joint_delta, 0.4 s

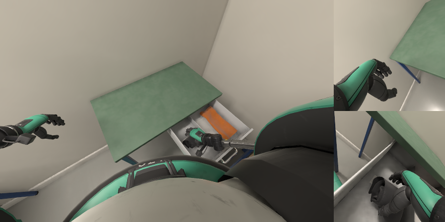R joints 0 60 -62 100 -22 -22 75, 264 -243 689, 1 -1 -100, 92 40 0, 89, tips 15 -5 124, 21 99 126, 4 98 125, -12 99 122, -28 99 105. L joints 9 104 -46 118 38 -12 55, 387 400 950, 9 -1 -100, -98 18 -9, 44, tips 15 -17 124, 21 -76 125, 4 -77 125, -12 -77 122, -28 -79 109. Torso joints 371. Base. Head -14 56. Camera 78 -18 1415, 52 -14 -84, -25 -97 1

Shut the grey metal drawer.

R428605559666440414602477t500513500i500488500m500487500r500487500l500491504 L501501499501499500501501t500500500i500499500m500500500r500500500l500500500 B500500500 E501500
